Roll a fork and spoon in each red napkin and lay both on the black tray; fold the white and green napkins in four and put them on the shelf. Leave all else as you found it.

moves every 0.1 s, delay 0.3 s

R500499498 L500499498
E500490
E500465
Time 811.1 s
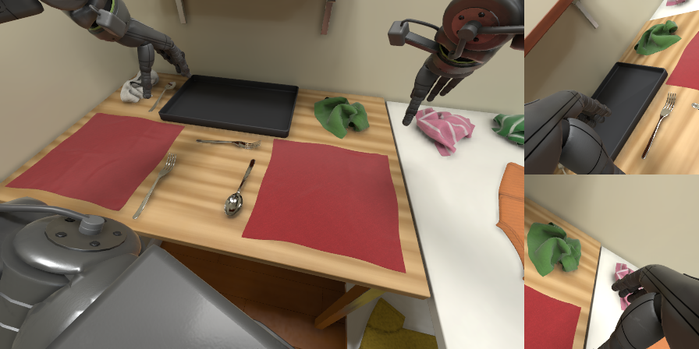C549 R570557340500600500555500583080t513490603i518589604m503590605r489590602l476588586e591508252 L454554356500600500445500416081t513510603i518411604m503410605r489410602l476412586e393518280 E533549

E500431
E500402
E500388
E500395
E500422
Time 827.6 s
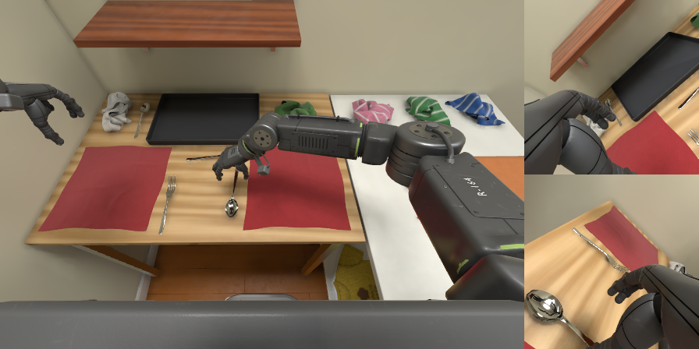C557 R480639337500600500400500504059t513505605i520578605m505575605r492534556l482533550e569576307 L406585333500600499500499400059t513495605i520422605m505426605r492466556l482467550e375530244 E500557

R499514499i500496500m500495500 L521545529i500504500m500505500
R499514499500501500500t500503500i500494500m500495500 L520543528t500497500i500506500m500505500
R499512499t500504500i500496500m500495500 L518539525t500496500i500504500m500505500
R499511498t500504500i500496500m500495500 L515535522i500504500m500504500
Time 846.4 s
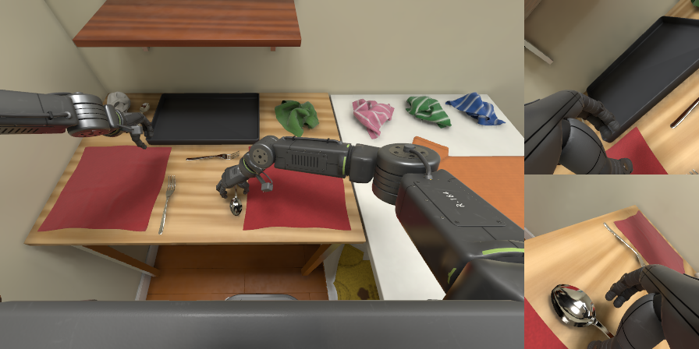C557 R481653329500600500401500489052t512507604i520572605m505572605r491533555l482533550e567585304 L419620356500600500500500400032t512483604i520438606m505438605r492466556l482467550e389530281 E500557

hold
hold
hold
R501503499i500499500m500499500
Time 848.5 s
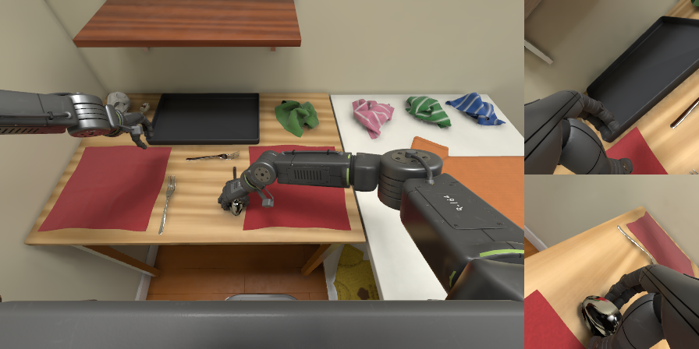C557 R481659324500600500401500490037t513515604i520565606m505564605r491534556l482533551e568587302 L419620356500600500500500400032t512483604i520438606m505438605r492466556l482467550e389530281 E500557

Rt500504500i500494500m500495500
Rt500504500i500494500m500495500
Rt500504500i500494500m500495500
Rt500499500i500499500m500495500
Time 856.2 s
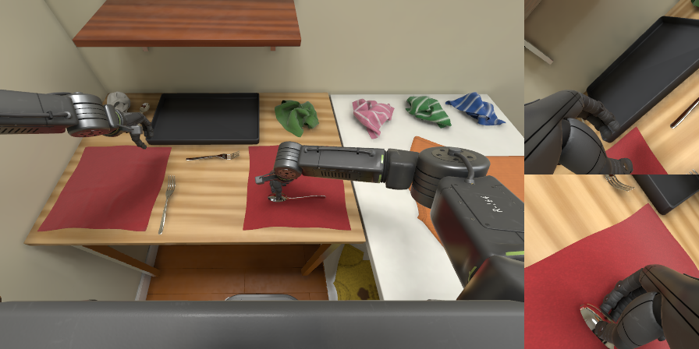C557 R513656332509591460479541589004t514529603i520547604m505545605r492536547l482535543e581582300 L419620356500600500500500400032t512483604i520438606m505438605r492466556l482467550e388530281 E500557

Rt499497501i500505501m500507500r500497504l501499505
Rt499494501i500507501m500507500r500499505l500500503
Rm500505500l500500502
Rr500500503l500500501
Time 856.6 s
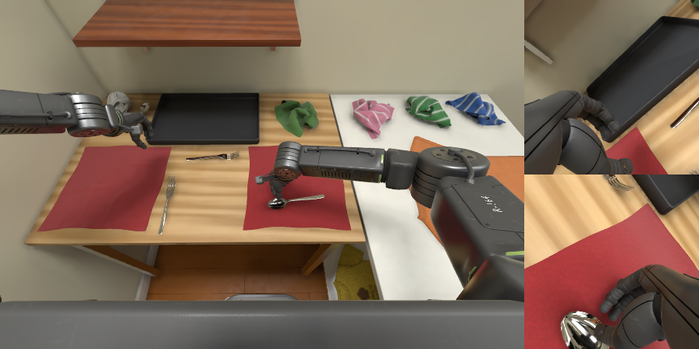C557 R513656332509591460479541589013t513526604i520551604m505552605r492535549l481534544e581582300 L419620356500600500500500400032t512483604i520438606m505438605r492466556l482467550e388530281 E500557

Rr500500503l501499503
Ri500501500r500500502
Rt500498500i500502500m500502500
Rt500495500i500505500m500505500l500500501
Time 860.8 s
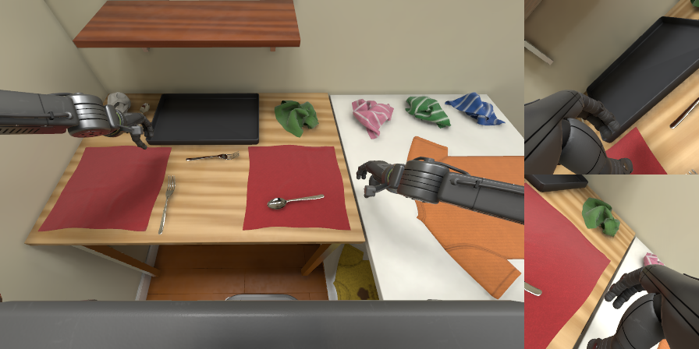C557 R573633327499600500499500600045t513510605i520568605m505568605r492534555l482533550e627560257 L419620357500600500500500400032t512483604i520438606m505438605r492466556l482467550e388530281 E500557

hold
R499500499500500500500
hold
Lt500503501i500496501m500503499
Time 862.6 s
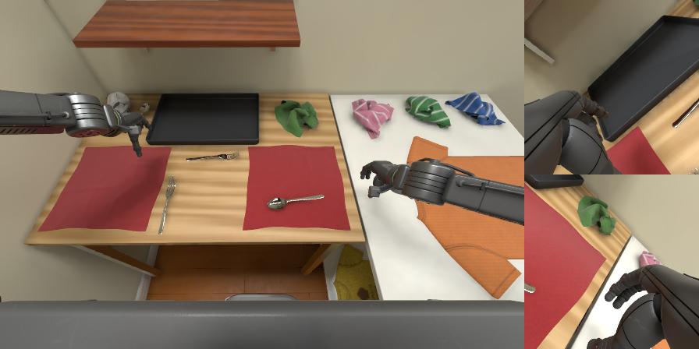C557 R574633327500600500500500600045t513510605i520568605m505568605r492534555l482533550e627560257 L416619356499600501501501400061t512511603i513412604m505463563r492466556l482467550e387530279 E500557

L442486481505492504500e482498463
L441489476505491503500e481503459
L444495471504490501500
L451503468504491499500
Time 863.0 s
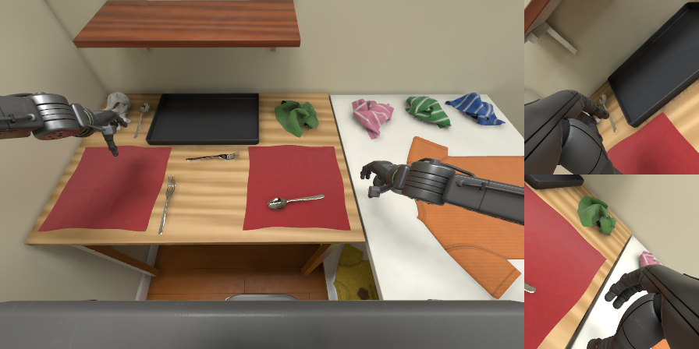C557 R574633327500600500500500600045t513510605i520568605m505568605r492534555l482533550e627560257 L398614353495600505509506401061t512511603i513412604m505463563r492466556l482467550e381528269 E500557

L463514467503492496500
L479523471503494494500e485541459
L499532477503497491500e490550468
L522538487503501490500e494557477
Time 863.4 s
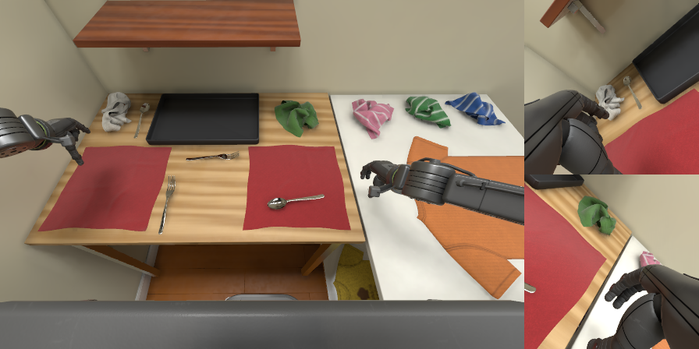C557 R574632327500600500500500600045t513510605i520568605m505568605r492534555l482533550e627560257 L381614343495599510519511403061t512511603i513412604m505463563r492466556l482467550e375534253 E500557

Re499501501 L544540499503505488500e499562491
L563537510503509488500e505564504
L579531522504512489500e511562519
L588524530502513491500e518559534
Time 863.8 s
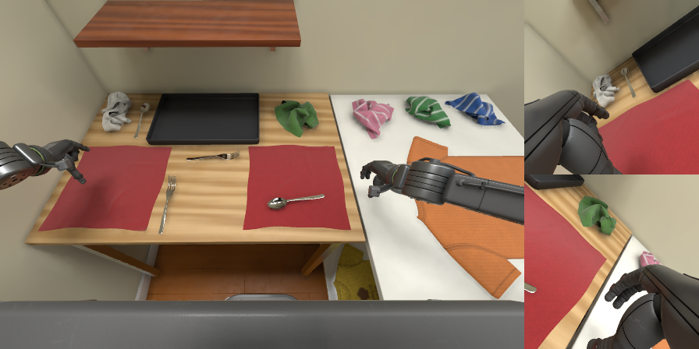C557 R574632327500600500500500600045t513510605i520568605m505568605r492534555l482533550e627560257 L383625338505599513522512403061t512511603i513412604m505463563r492466556l482467550e372547245 E500557

L591518537500511494500e524552546
L589511541497508497500e531544557
L584504542494505501500e537534564
L578496541493502505500e542523567
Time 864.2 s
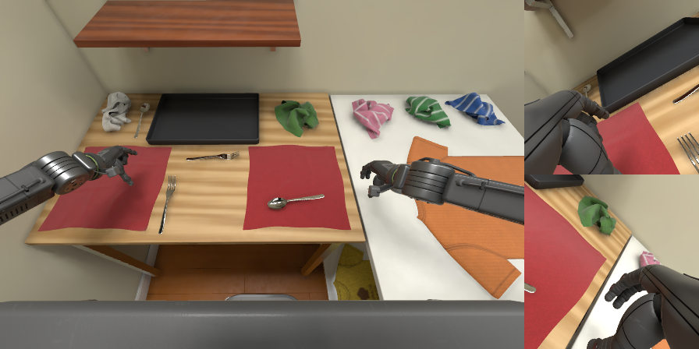C557 R574632327500600500500500600045t513510605i520568605m505568605r492534555l482533550e627560257 L410636345519597514511512401061t512511603i513412604m505463563r492466556l482467550e375568249 E500557

L570489537492500508500e545512566
L562482532494499510500e545502561
L553478526495499511500e542494553
L543477520497499511500e537490544
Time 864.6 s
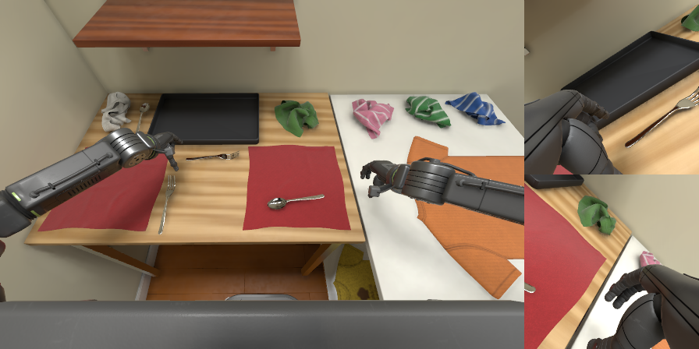C557 R574632327500600500500500600045t513510605i520568605m505568605r492534555l482533550e627560257 L442637361517598505505504400061t512511603i513412604m505463563r492466556l482467550e391583275 E500557

L533479514499500509500e530489534
L523483509500500507500
L513489505500500504500
L506494502
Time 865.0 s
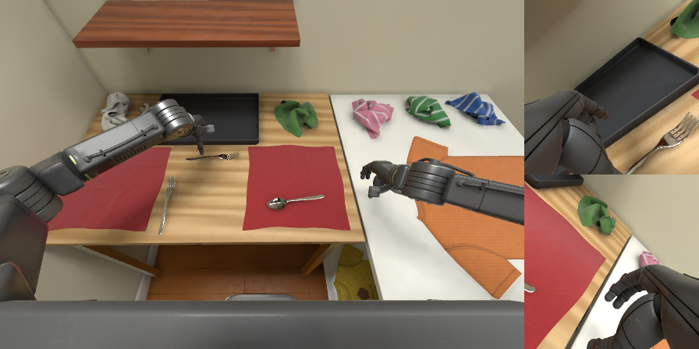C557 R574633326500600500500500600045t513510605i520568605m505568605r492534555l482533550e627560257 L457630369504600500506500400061t512511603i513412604m505463563r492466556l482467550e403580291 E500557

L501498500500500501500
hold
hold
L499499499
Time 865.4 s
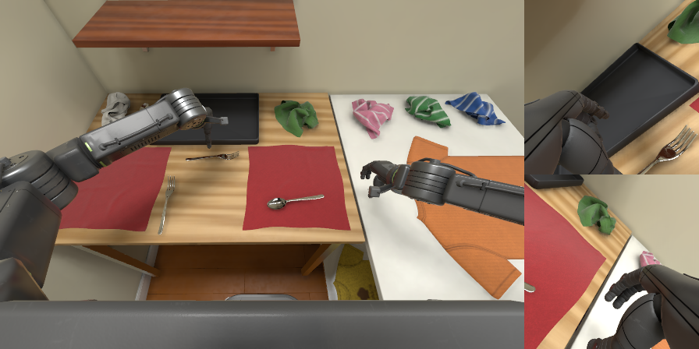C557 R574633326500600500500500600045t513510605i520568605m505568605r492534555l482533550e627560257 L461628371500600500506500400061t512511603i513412604m505463563r492466556l482467550e407579294 E500557

hold
L499498498
hold
hold
L499499498
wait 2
L499500499t500498501i499501501
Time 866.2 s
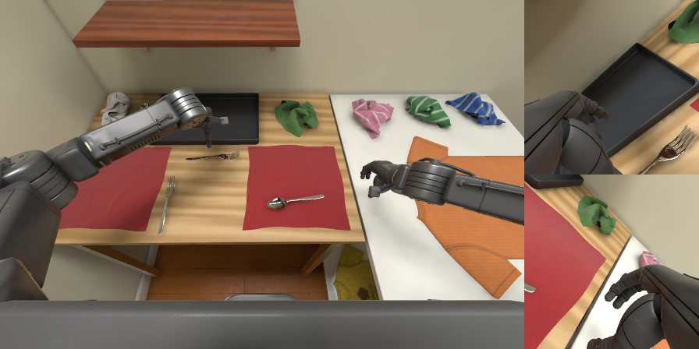C557 R574633327500600500500500600045t513510605i520568605m505568605r492534555l482533550e627560257 L461627370500600500506500400061t512511603i513412604m505463563r492466556l482467550e407579294 E500557

L500503500
L502506500t500496501i500502500
L503510500t500493502i500506502m500500499r500500499
L504513500t500497501i500504501
L504516501t500497500
L505518501t500498501i500505501
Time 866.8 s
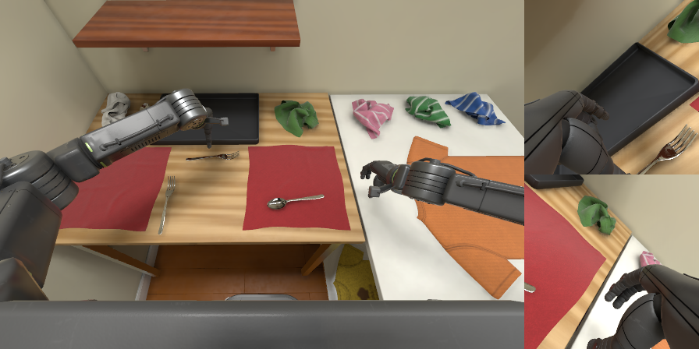C557 R574632327500600500500500600045t513510605i520568605m505568605r492534555l482533550e627560257 L461628370500600500506500400058t512509604i512413604m505463563r492466556l482467550e407579295 E500557

L506519501t501483502i501517501m500500498r500500499l501500498
L506520501t500499499i500498498m500500501r500500501l501500500
L506521501t500500496i500499490m500500501r500500501
L506521501t500503494i500496488r500500501l500500501
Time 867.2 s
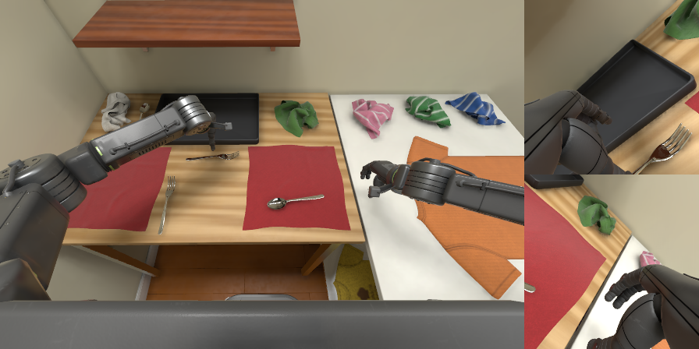C557 R574632327500600500500500600045t513510605i520568605m505568605r492534555l482533550e627560257 L463634371500600500506500400048t513503605i513423607m505463562r492466555l482467550e410582295 E500557

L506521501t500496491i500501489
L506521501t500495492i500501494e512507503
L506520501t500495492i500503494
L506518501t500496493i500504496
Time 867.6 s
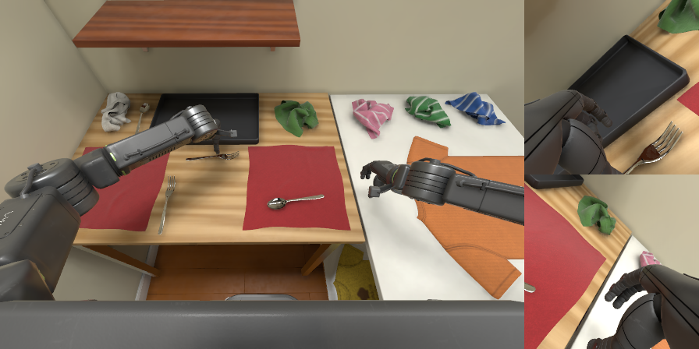C557 R574633326500600500500500600045t513510605i520568605m505568605r492534555l482533550e627560257 L465642372500600500506500400041t513498602i513428598m505463562r492466556l482467550e414586295 E500557

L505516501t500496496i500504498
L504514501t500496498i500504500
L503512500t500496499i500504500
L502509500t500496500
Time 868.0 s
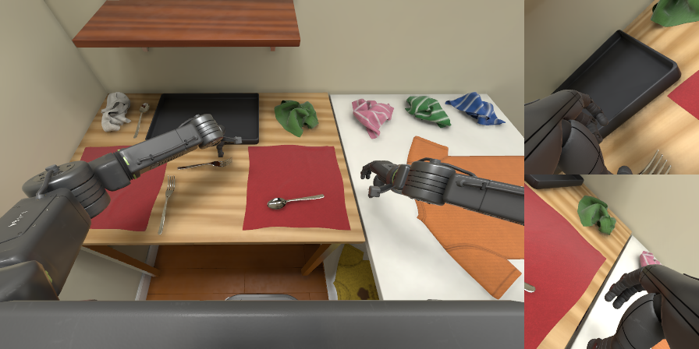C557 R574632326500600500500500600045t513510605i520568605m505568605r492534555l482533550e627560257 L468649373500600500506500400032t513492592i513431591m505463562r492466556l482467550e418588296 E500557

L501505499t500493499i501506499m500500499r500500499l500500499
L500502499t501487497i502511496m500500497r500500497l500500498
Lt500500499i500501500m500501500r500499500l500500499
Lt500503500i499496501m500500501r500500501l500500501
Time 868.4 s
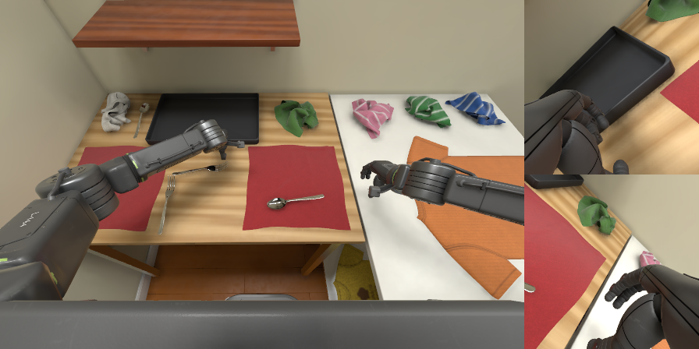C557 R574632326500600500500500600045t513510605i520568605m505568605r492534555l482533550e627560257 L469653373500600500506500400026t513488591i513435592m505463562r492466556l482467550e420590296 E500557

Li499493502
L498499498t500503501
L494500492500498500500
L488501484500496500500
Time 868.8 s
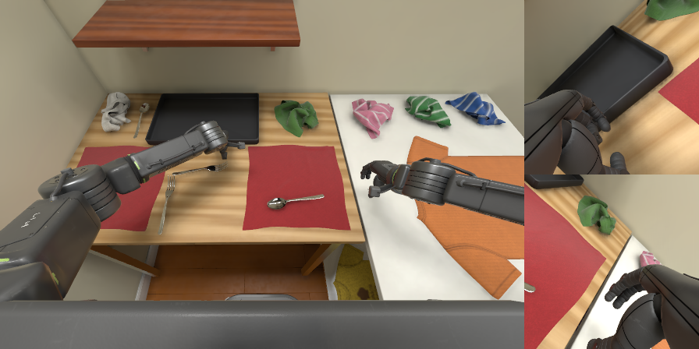C557 R574632326500600500500500600045t513510605i520568605m505568605r492534555l482533550e627560257 L469654373500600500506500400021t513484590i514438591m505464562r492466555l482467550e420590296 E500557

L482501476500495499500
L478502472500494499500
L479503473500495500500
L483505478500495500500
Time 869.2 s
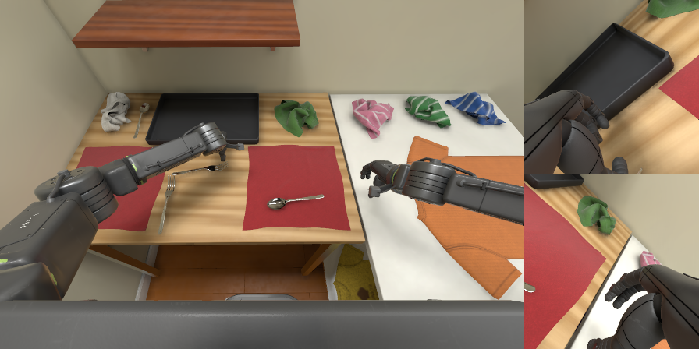C557 R574632326500600500500500600045t513510605i520568605m505568605r492534555l482533550e627560256 L467654371500600500508500400024t513485590i514436591m505463562r492466556l482467550e418590294 E500557

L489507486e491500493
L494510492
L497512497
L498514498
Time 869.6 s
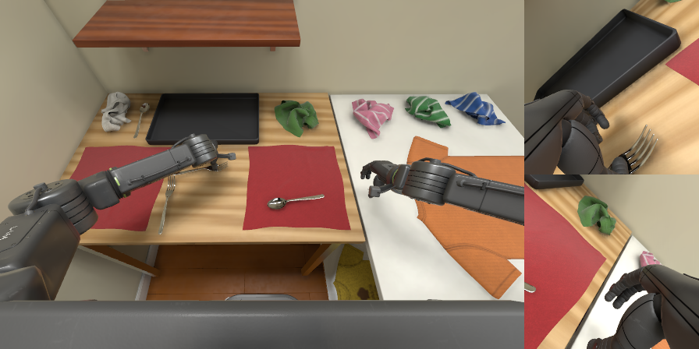C557 R574632327500600500500500600045t513510605i520568605m505568605r492534555l482533550e627560257 L460655362500600500515500401024t513486590i514436591m505463562r492466556l482467550e409592288 E500557

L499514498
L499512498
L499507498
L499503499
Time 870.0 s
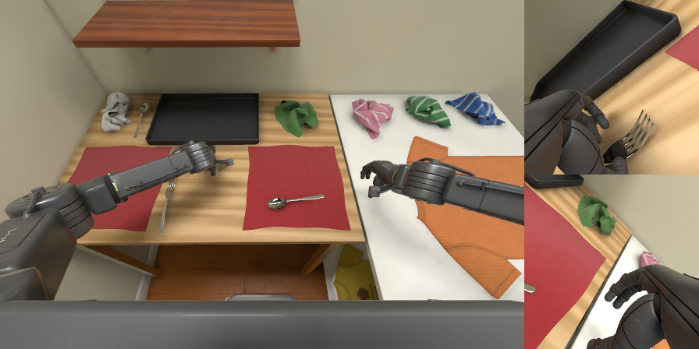C557 R574633327500600500500500600045t513510605i520568605m505568605r492534555l482533550e627560257 L459660361500600500516500401024t513486590i514436591m505463562r492466556l482467550e410593287 E500557

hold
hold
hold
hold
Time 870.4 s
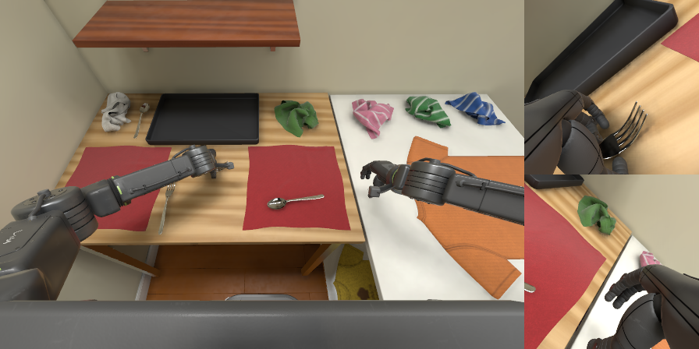C557 R574633327500600500500500600045t513510605i520568605m505568605r492534555l482533550e627560257 L459662360500600500515500401024t513486590i514436591m505463562r492466556l482467550e410594287 E500557

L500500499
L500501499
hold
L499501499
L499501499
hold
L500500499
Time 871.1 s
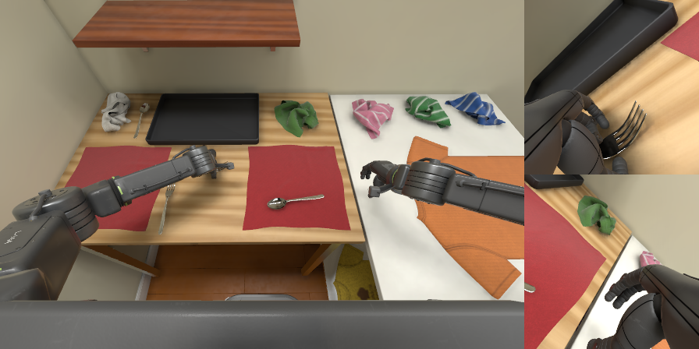C557 R574633327500600500500500600045t513510605i520568605m505568605r492534555l482533550e627560257 L459663361500600500516500401024t513486590i514436591m505463562r492466556l482467550e411594287 E500557

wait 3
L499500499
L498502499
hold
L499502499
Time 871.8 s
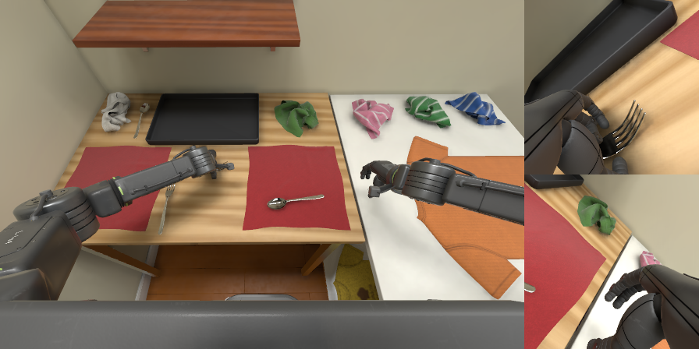C557 R574633327500600500500500600045t513510605i520568605m505568605r492534555l482533550e627560257 L459663361500600500515500401024t513486590i514436591m505463562r492466556l482467550e411594287 E500557

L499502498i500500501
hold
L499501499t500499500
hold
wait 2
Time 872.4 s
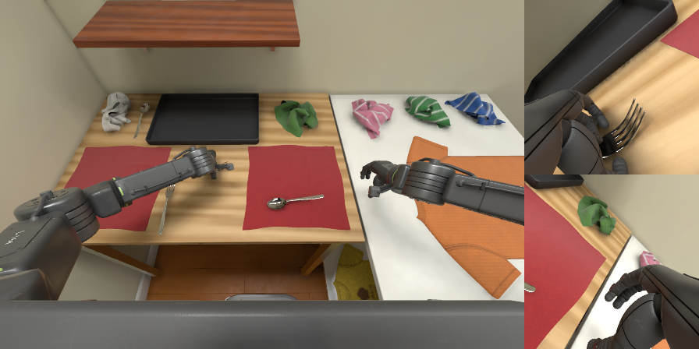C557 R574633327500600500500500600045t513510605i520568605m505568605r492534555l482533550e627560257 L459664361500600500515500401023t513485590i513436591m505463562r492466556l482467550e411595287 E500557

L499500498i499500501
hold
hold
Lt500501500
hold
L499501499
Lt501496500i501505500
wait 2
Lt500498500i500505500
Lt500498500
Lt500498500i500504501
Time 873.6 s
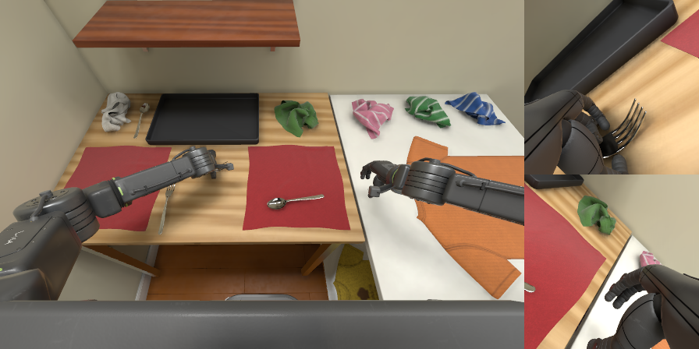C557 R574633327500600500500500600045t513510605i520568605m505568605r492534555l482533550e627560257 L459664361500600500515500401018t514482590i514440591m505463562r492466556l482467550e411594287 E500557

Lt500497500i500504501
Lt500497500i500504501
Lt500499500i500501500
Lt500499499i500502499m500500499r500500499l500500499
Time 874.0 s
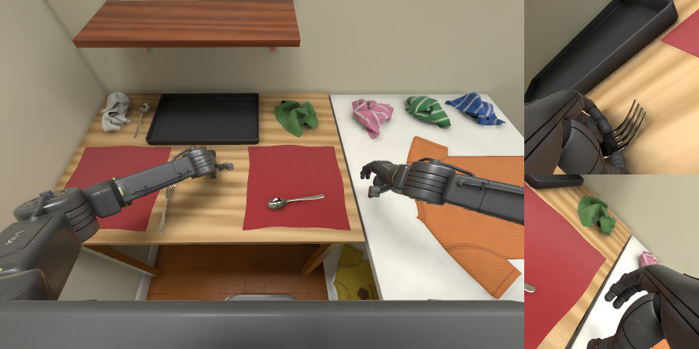C557 R574633327500600500500500600045t513510605i520568605m505568605r492534555l482533550e627560257 L459664361500600500516500401013t514479590i514444591m505463562r492466556l482467550e411594287 E500557

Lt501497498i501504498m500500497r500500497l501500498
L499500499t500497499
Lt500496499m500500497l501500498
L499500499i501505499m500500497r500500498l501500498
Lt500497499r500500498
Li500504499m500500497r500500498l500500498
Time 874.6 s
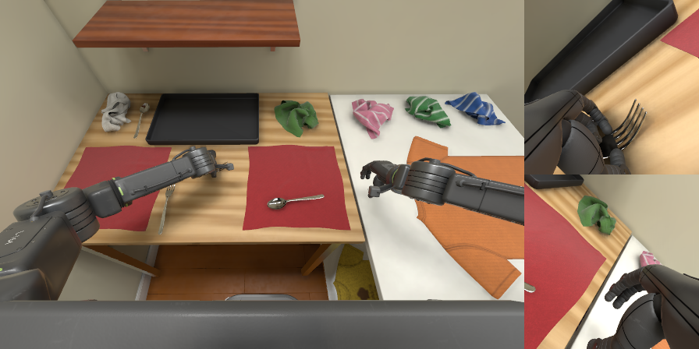C557 R574633327500600500500500600045t513510605i520568605m505568605r492534555l482533550e627560257 L459664361500600500515500401011t514478590i515445591m505463560r492466553l482467549e411594287 E500557

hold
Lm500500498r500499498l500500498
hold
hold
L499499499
